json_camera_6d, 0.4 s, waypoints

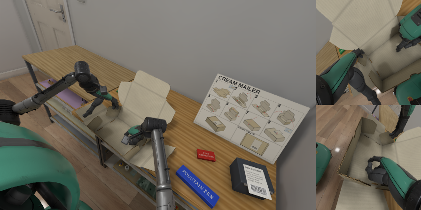R -99 185 676, -6 83 56, -63 -47 62, 0, tips 33 79 95, 30 110 120, 5 40 64, -10 37 59, -22 38 54. L -255 39 689, -31 86 41, -55 19 -81, 96, tips 15 36 106, 22 -130 107, 6 -122 113, -12 -131 104, -31 -125 83. Base. Camera 1354, 14 -77 -62
{"right": {"position": [-0.099, 0.185, 0.676], "rotation": [-0.778, 0.310, -0.547, -0.625, -0.468, 0.624], "gripper": 0.000, "thumb": [0.033, 0.079, 0.095], "index": [0.030, 0.110, 0.120], "middle": [0.005, 0.040, 0.064], "ring": [-0.010, 0.037, 0.059], "little": [-0.022, 0.038, 0.054]}, "left": {"position": [-0.255, 0.039, 0.689], "rotation": [0.776, 0.475, -0.414, -0.550, 0.189, -0.814], "gripper": 0.096, "thumb": [0.015, 0.036, 0.106], "index": [0.022, -0.130, 0.107], "middle": [0.006, -0.122, 0.113], "ring": [-0.012, -0.131, 0.104], "little": [-0.031, -0.125, 0.083]}, "base": [0.000, 0.000, 0.000]}

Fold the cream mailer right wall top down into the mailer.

{"right": {"position": [-0.096, 0.199, 0.679], "rotation": [-0.776, 0.311, -0.548, -0.630, -0.416, 0.656], "gripper": 0.000, "thumb": [0.033, 0.079, 0.095], "index": [0.027, 0.087, 0.127], "middle": [0.005, 0.040, 0.064], "ring": [-0.009, 0.038, 0.058], "little": [-0.022, 0.038, 0.054]}, "left": {"position": [-0.236, 0.004, 0.703], "rotation": [0.805, 0.293, -0.516, -0.550, 0.042, -0.834], "gripper": 0.096, "thumb": [0.015, 0.036, 0.107], "index": [0.022, -0.130, 0.107], "middle": [0.004, -0.130, 0.109], "ring": [-0.012, -0.130, 0.104], "little": [-0.031, -0.125, 0.083]}, "base": [0.000, 0.000, 0.000]}
